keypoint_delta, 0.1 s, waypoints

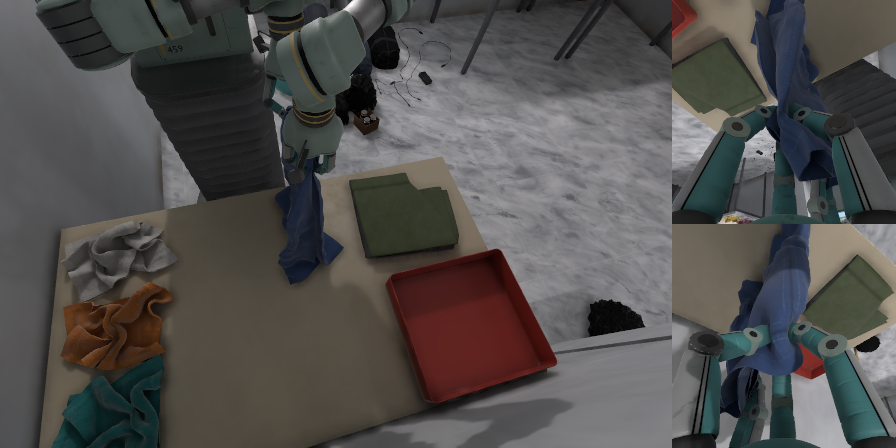R -51 501 485, 8 96 -26, 96 -1 26, 7, tips 0 -20 143, 11 -2 146, -3 -2 146. L -19 502 371, -3 99 13, -96 0 -27, 2, tips 0 10 147, 6 -6 148, -8 -4 148. Base. Camera 897, 4 90 44, 100 -5 0

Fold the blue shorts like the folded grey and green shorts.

R506501502481500496519500507t500518491i464488471m532485470 L507500503464501489534501509t500471481i466522467m534519470 B500499500
